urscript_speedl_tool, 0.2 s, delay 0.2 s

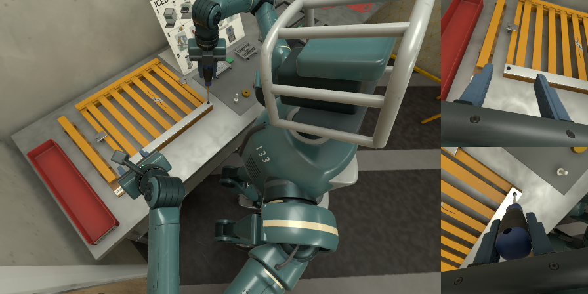R -21 549 576, 1 100 2, 100 -1 5, 33. L -211 546 239, -58 59 56, 70 0 72, 56. Base. Camera 743, 4 88 47, 100 -4 0

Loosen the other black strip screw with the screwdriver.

speedl(in_tool([0.001, -0.001, -0.001, 0.08, -0.01, -1.94]), a=5) # right
rq_move(255) # right
speedl(in_tool([0.000, 0.000, 0.000, 0.00, 0.00, 0.00]), a=5) # left
rq_move(124) # left
set_base([0.000, 0.000, 0.00])
